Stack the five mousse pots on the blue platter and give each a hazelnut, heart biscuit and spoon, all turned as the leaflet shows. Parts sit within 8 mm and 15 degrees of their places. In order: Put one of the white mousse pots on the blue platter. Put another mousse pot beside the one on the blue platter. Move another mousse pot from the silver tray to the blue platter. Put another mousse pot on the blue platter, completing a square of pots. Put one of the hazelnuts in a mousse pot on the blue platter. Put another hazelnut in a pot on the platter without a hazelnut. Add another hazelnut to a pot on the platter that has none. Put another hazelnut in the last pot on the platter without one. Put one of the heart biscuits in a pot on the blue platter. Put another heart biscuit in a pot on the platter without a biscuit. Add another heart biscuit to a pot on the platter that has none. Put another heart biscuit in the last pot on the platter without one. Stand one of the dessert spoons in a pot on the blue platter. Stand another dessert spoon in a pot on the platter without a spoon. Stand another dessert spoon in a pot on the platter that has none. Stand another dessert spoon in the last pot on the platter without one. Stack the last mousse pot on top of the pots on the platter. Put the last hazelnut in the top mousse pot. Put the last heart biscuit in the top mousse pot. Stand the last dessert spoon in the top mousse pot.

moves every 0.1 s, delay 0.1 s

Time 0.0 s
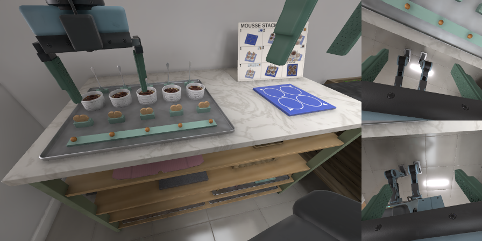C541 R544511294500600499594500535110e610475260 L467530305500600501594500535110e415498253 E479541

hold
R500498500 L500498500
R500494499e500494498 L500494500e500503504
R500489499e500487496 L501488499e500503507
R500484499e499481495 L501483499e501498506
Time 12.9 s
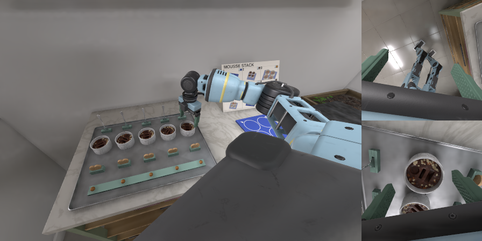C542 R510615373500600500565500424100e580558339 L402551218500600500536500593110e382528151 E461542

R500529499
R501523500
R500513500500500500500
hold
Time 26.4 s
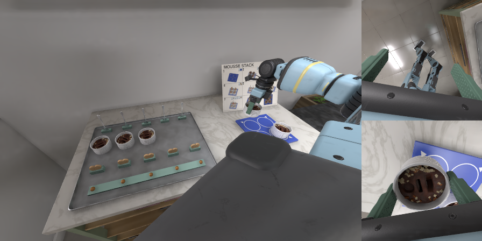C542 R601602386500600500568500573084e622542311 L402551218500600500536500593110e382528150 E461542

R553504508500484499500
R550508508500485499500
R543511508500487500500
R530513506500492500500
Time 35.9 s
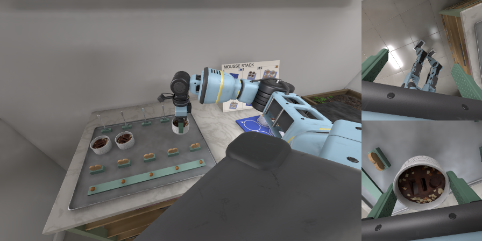C542 R506606359500600500499500600083e584553339 L402551218500600500536500593110e382528150 E461542

R553493501499508500500
R553494501499508499500
R554494501500507499500
R554495501500507500500
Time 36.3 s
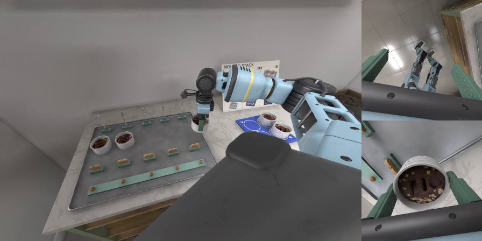C542 R530604359500600500510500599083e604549329 L402551218500600500536500593110e382528150 E461542

R554496501500508500500
R554496501500508500500
R554496500500507500500
R554497500500507499500e527489468
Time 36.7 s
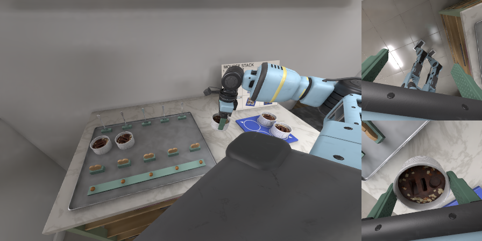C542 R553602360499600500522500598083e619542314 L402551218500600500536500593110e382528150 E461542

R554499501500508499500e524493468
R554499501500508500500e521492468
R555500501500508500500
R554501500500508499500
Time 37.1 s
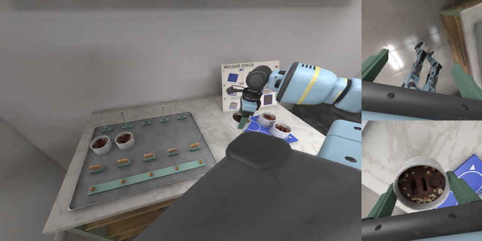C542 R577602360499600500533500594083e629539300 L402551218500600500536500593110e382528150 E461542

R554503500500508499500
R553505501500507500500
R550508500500507500500
R544510500500506499500e505500486
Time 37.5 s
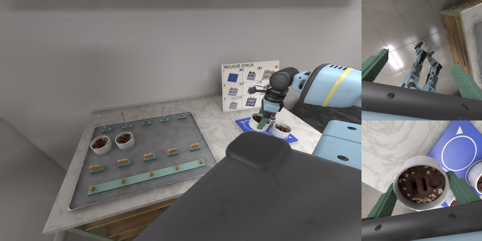C542 R600604361499600500543501590083e633536291 L402551218500600500536500593110e382528151 E461542

R531512500500504499500
R517513500
R507507501
R502502500
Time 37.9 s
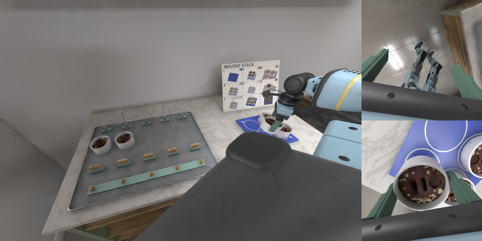C542 R612609360500600499548501588083e634536289 L402551218500600500536500593110e382528150 E461542

hold
hold
R499506499
R498514499
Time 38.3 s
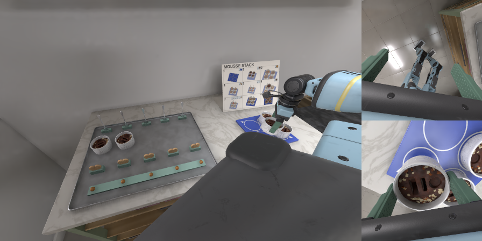C542 R612611360500600500548500588083e634536289 L402551218500600500536500593110e382528150 E461542

R498521499501499500500
R500524500
R500522500500500500500
R500516500
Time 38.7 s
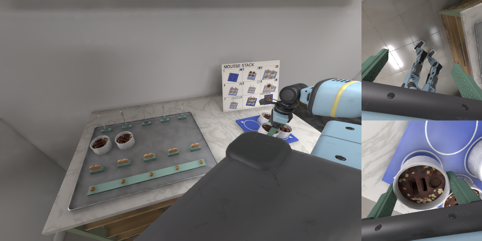C542 R612621360500600500547500588083e633537291 L402551218500600500536500593110e382528150 E461542

R500510500
R500506500
R500503500
R500500500
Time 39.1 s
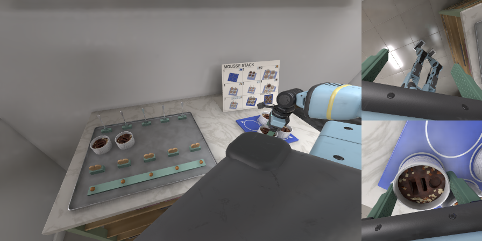C542 R612624360500600500547500588083e632537293 L402551218500600500536500593110e382528151 E461542

hold
hold
R500500500500500500515
hold
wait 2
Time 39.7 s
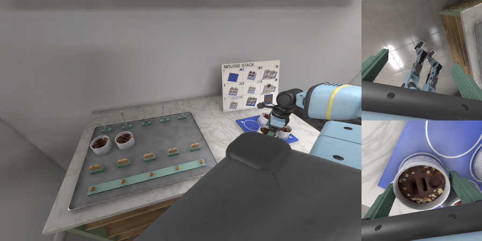C542 R612624360500600500547500588098e632537293 L402551218500600500536500593110e382528151 E461542

hold
hold
R500487500
R498473500
R489470499e503499493
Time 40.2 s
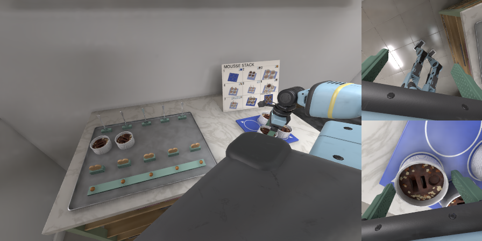C542 R611618360500600500547500588098e633536291 L402551218500600500536500593110e382528150 E461542

R476474498
R463479498500499500500
R453484498500498500500
R448487498
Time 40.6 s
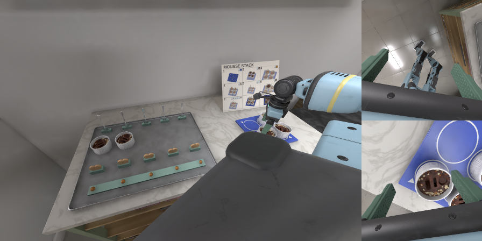C542 R596609360500600501546499589098e632536293 L402551218500600500536500593110e382528151 E461542

R447490498
R446493498500499501500
R446494498500498501500
R446495497
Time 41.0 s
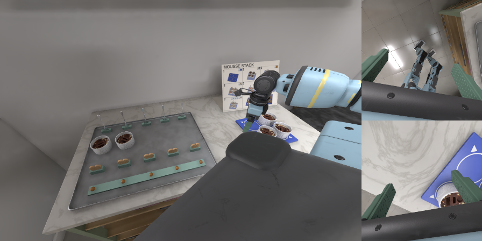C542 R573605358500600501545499590098e627539303 L402551218500600500536500593110e382528151 E461542

R446496497499499500500
R446497498499498500500
R446498498
R446499497500499501500
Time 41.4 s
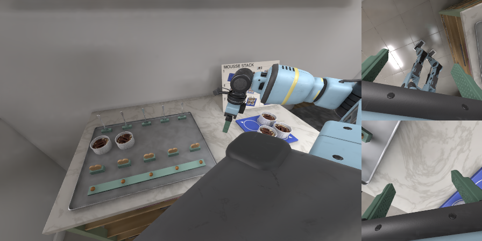C542 R550603357500600500543500590098e616544318 L402551218500600500536500593110e382528151 E461542

R446499497500499501500
R446499498e461509531
R445499498500499500500
R446499498500498500500
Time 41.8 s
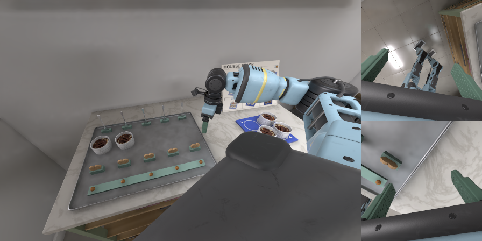C542 R526603356500600500542500591098e600549332 L402551218500600500536500593110e382528151 E461542

R447501496
R447501497500499501500
R446501497
R446502497500498500500
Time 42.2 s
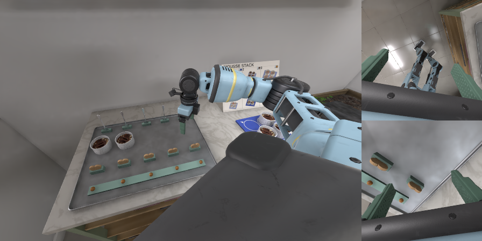C542 R503603355500600500540500592098e579553341 L402551218500600500536500593110e382528151 E461542

R446503497e449502510
R446503497
R447503498501499501500
R447505497501498501500
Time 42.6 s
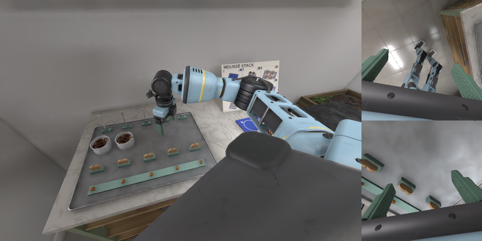C542 R479605354500600500538500593098e556554344 L402551218500600500536500593110e382528151 E461542

R447506497
R447507497500499500500
R447507497500498500500
R448509497
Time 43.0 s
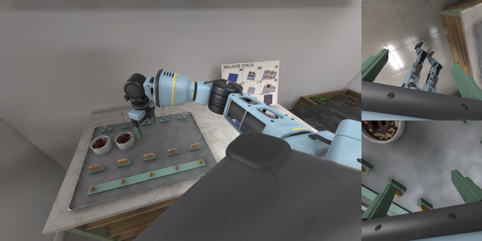C542 R455607352500600500536500593098e532556340 L402551218500600500536500593110e382528151 E461542

R449511498e447498480
R453514498501499501500
R459515498
R471516499500499500500
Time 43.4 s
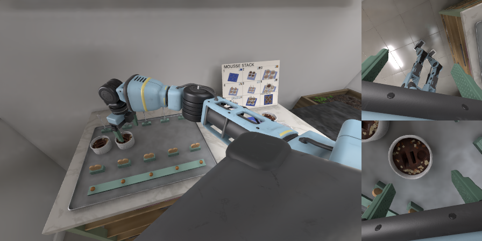C542 R435612351500600500535500594098e510555330 L402551218500600500536500593110e382528151 E461542

R483516500
R493510501
R498503501501500501500
hold
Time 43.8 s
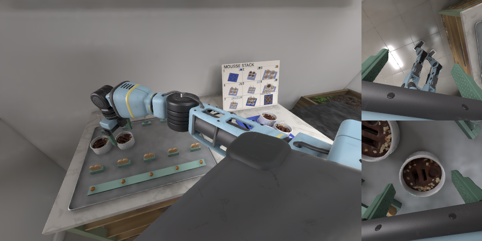C542 R430616351500600500534500594098e503557324 L402551218500600500536500593110e382528151 E461542

hold
R500508501500499500500
R500515501
R500518500500499500500
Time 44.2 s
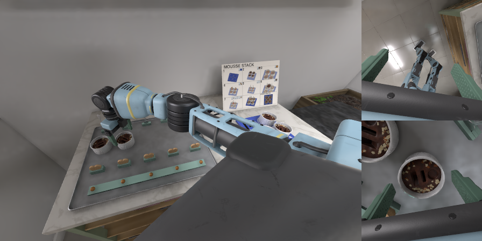C542 R430620351500600500533500594098e503558324 L402551218500600500536500593110e382528151 E461542

R500516501
R500512500
R500508500
hold
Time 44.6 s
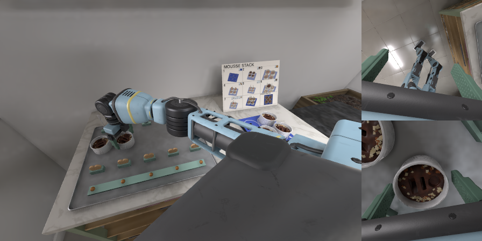C542 R430625351500600500533500594098e502561322 L402551218500600500536500593110e382528151 E461542

R500501500
R499500499500500500478
hold
R500500500
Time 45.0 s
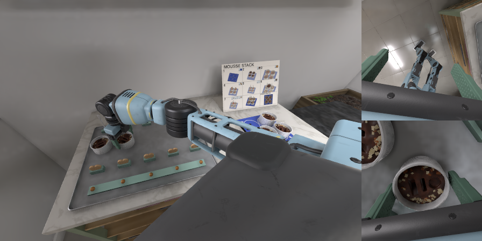C542 R430625351500600500533500594083e501561322 L402551218500600500536500593110e382528151 E461542

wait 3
R500494500500500500490
R501487501
R506480502500503500500
R515478502500507500500
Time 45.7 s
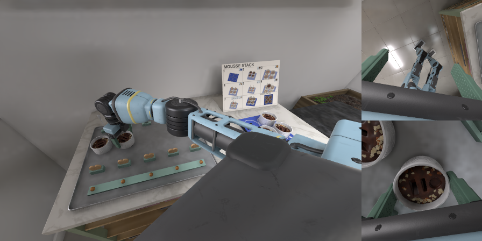C542 R431622351500600500533500594084e504559324 L402551218500600500536500593110e382528150 E461542

R529477505500511500500e537491527
R541478508499513500500e547492530
R548481510499514500500e553494528
R551486509499515500500e553497524
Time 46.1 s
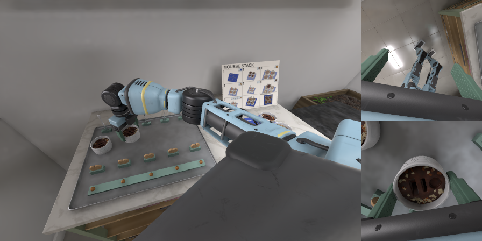C542 R444613354500600500549500587084e523557337 L402551218500600500536500593110e382528151 E461542

R551486509499515500500
R552488510500515500500
R552490510500515500500
R553491509499515499500
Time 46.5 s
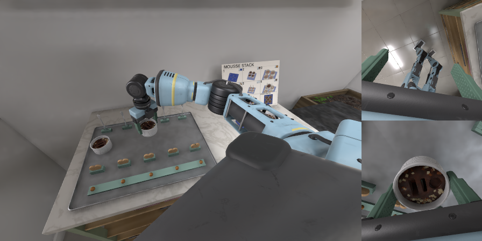C542 R467607358499600501567500574084e546556343 L402551218500600500536500593110e382528150 E461542

R553492509499515499500
R553493510500515500500e550494499
R553494510500515500500e550494496
R553493510500515500500e547493494
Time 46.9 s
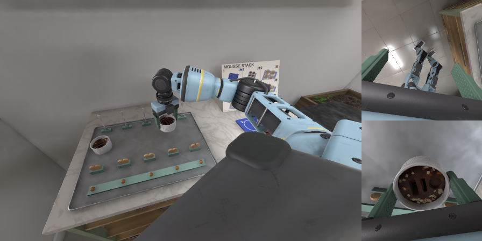C542 R490605362500600501582500557084e568554343 L402551218500600500536500593110e382528150 E461542

R552495509499515500500e545494491
R552494510500515500500
R553495509500515499500
R553496509499515499500
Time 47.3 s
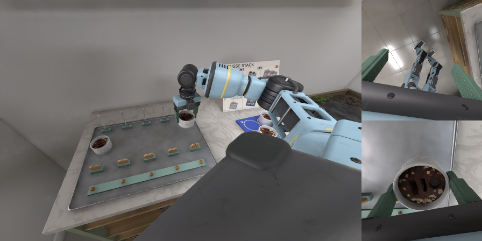C542 R513602367500600500593500537084e588551337 L402551218500600500536500593110e382528150 E461542

R552496510500514500500
R553497510500514500500
R553497509500515500500
R553498509500515500500
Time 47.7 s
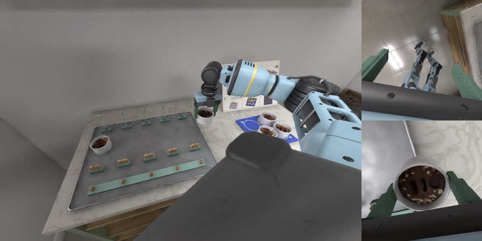C542 R536601371500600500599500515084e604548329 L402551218500600500536500593110e382528150 E461542

R553498510500515499500
R553499509500515499500
R553500509500515500500
R553500510500515500500
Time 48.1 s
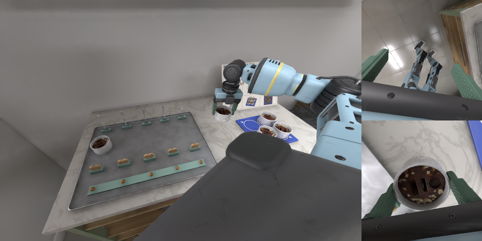C542 R559601375500600500600500492084e615544319 L402551218500600500536500593110e382528150 E461542

R552501509500514500500
R552502509501514500500
R552504509500515499500e512497486
R552506509500515499500
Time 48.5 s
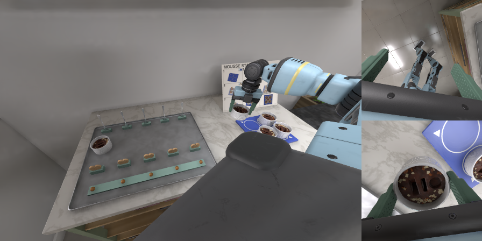C542 R582602379500600500595500470084e622542312 L402551218500600500536500593110e382528150 E461542

R548508508500513500500
R543511507500511500500
R529513505500506499500
R517513503501502499500
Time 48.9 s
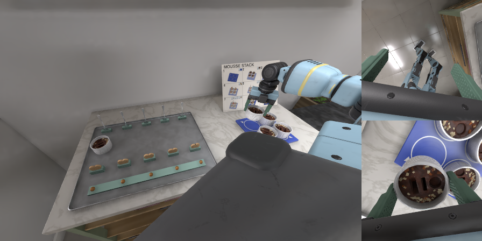C542 R602607383500600499588500453083e623541309 L402551218500600500536500593110e382528150 E461542

R507508501
hold
hold
hold
hold
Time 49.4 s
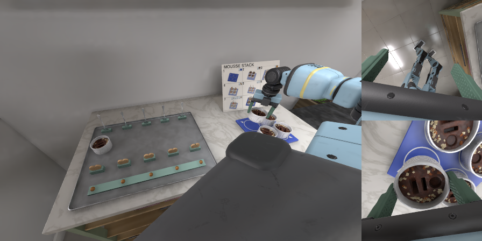C542 R605610383500600500588500453083e623541309 L402551218500600500536500593110e382528150 E461542

R501510501500498500500
R501521502500496501500
R501526501
R500525500
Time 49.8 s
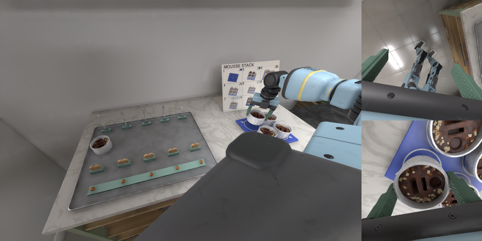C542 R605618384499600500590501456083e622542311 L402551218500600500536500593110e382528150 E461542

R500518500
R500510500
R500504500
hold
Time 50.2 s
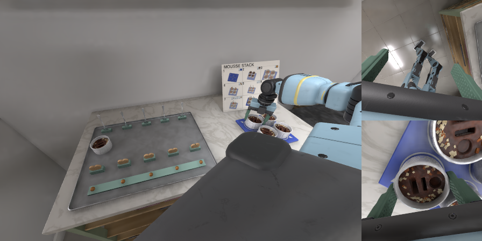C542 R605623384499600500590501456083e621543312 L402551218500600500536500593110e382528150 E461542

hold
R500500499500500499515
hold
R500500500
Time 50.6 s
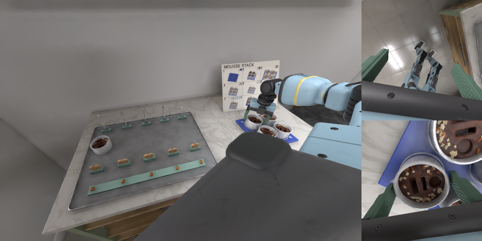C542 R605624384500600500590500456098e621543312 L402551218500600500536500593110e382528151 E461542

hold
hold
hold
R500486500
R498473498500499501500
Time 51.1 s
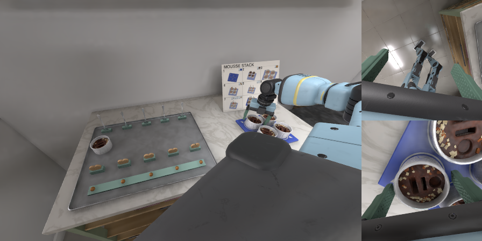C542 R605621384500600500590500456098e622542312 L402551218500600500536500593110e382528150 E461542

R490471492500493501500
R480476485499486500500
R469482477499481499500e508497488
R461488471500478500460e508498488
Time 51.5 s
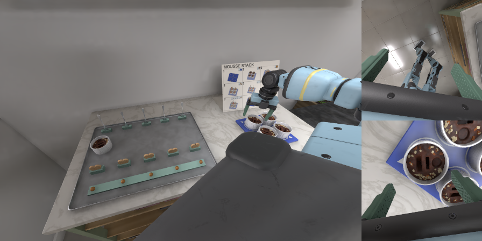C542 R597610377500600500596500473098e625540307 L402551218500600500536500593110e382528151 E461542

R456493468500477500460e506499491
R456497467499477500460
R456500467499477500460
R456501468500477500468
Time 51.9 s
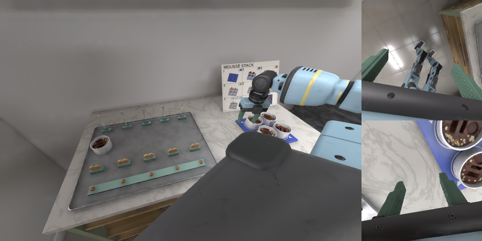C542 R578609363500600500600500508046e627540304 L402551218500600500536500593110e382528151 E461542

R455502468500477500500
R455504467499477501500
R456505468499477501500
R456507468499477500500
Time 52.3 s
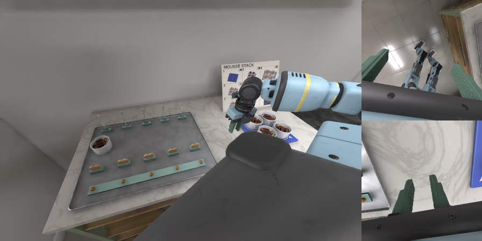C542 R559610349500600500591500542028e624541309 L402551218500600500536500593110e382528151 E461542

R456508468499477500500
R456509468500477500500
R456511467500477500500
R457513468499478500500
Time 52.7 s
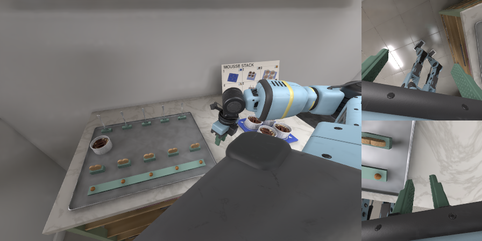C542 R540614334500600500571500571028e615546320 L402551218500600500536500593110e382528151 E461542

R460515471499479500500
R465517475500481500500e468517524
R476518482500487500500
R486516490500494501500
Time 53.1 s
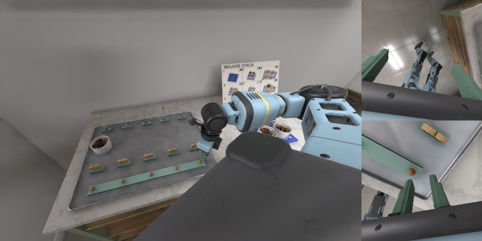C542 R525621324501600500549500587028e601554330 L402551218500600500536500593110e382528151 E461542

R494510495
hold
R500500500500500500500
hold
R501501500
R502507499
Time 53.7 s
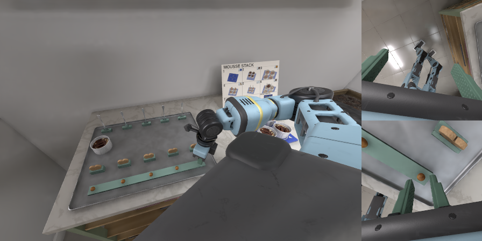C542 R524623322500600500548500588028e600556331 L402551218500600500536500593110e382528151 E461542

R502513498
R501514498
R501511499
hold
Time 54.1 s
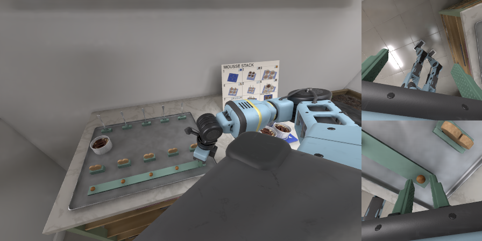C542 R524628321500600499548500588028e600557331 L402551218500600500536500593110e382528151 E461542

R500501500
hold
R500500500500500500483
hold
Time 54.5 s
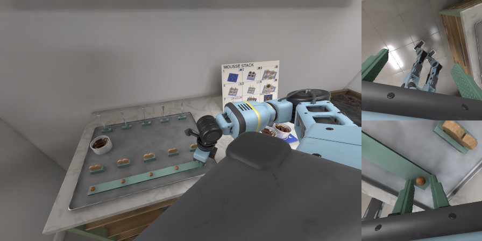C542 R524629322500600500548500588023e600557331 L402551218500600500536500593110e382528151 E461542

hold
hold
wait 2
R500494500
R501488500
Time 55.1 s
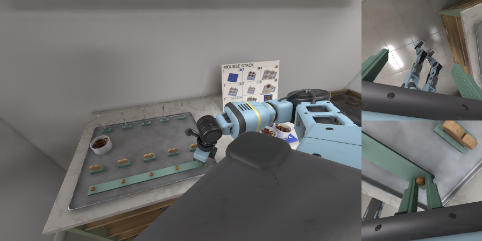C542 R524628321500600500548500588015e600557330 L402551218500600500536500593110e382528151 E461542

R505482504
R512478509
R524475517
R535475523
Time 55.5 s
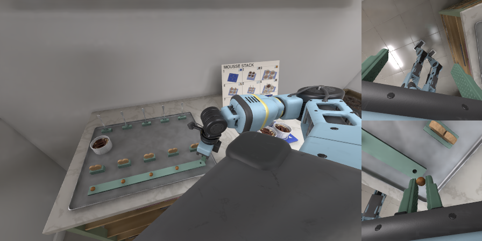C542 R530619326500600500547500588015e607551326 L402551218500600500536500593110e382528151 E461542

R541478526
R544481527
R545483527
R546485527e524488469
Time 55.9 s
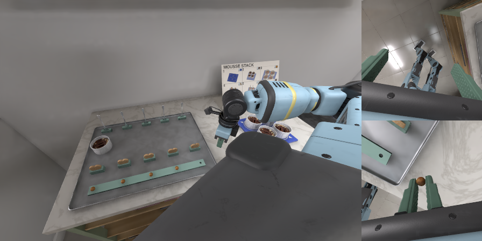C542 R548610337500600500548501588015e621542313 L402551218500600500536500593110e382528151 E461542

R548487526
R549488525
R549490524
R549491522
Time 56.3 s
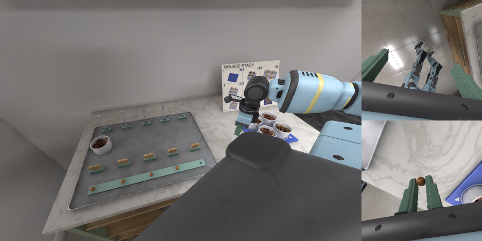C542 R569605349499600500548501588015e629537300 L402551218500600500536500593110e382528151 E461542

R550493521e509496481
R551494521e507498484
R551496520501500499500e505498488
R552497519e504498490
